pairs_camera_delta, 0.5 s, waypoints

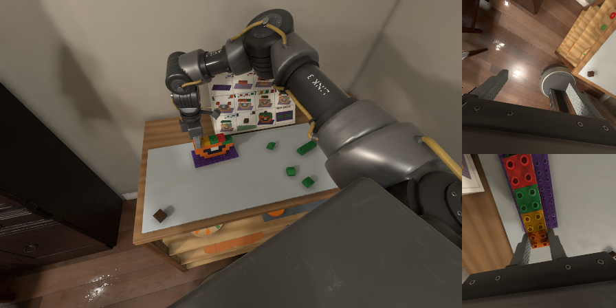R -133 -46 700, 0 64 77, 32 73 -61, 31. L -573 73 251, 0 64 77, 87 -38 32, 110. Base. Head -30 50. Camera 614, 0 -64 -77

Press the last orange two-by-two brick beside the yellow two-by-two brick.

R: position x=+0 y=+1 z=+1 rotation rx=-0.1 ry=+0.0 rz=+0.0 grip=+17 | L: position x=+0 y=+0 z=+0 | base forward=+0 left=+0 turn_left=+0.0
